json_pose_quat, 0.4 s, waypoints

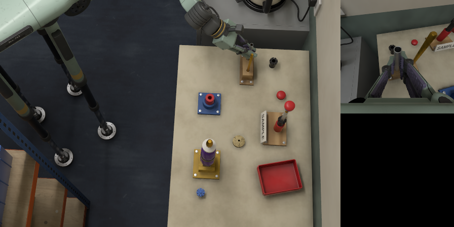R 622 -512 105, 47 -61 -64, -79 -61 0, 10. Base. Camera -29 -1035 1753, 17 29 -94, 81 -58 -3
{"arm": {"position": [0.622, -0.512, 0.105], "rotation": [0.186, 0.814, -0.399, 0.379], "gripper": 0.010}, "base": [0.000, 0.000, 0.000]}

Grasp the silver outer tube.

{"arm": {"position": [0.621, -0.510, 0.151], "gripper": 0.000}}
